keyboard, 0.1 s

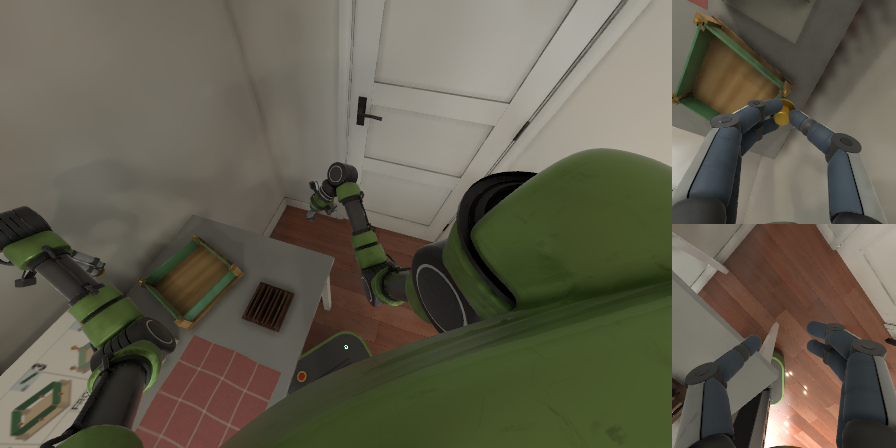R -60 725 512, -11 97 20, 82 -3 57, 50, tips 0 -34 146, 12 33 147, -12 33 147. L -700 613 235, 6 100 -1, -100 6 2, 7, tips 0 13 145, 12 -10 146, -12 -12 146. Base. Camera 1656, 0 84 54, 100 0 0

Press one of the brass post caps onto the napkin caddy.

L> f26 w3 x7
